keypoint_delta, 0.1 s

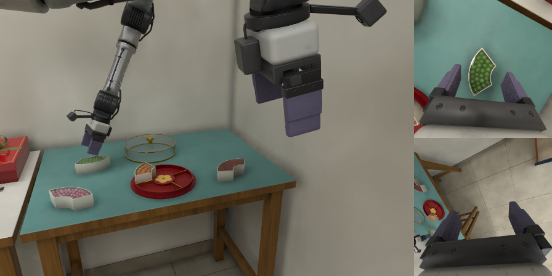R 99 97 377, 21 96 16, 19 12 -97, 94. L -422 426 1026, -37 90 -24, -55 0 84, 80. Base. Camera 1317, 0 35 94, 100 -1 0

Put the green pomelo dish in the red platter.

R500500500 L501529499499500500499500500 B500500500
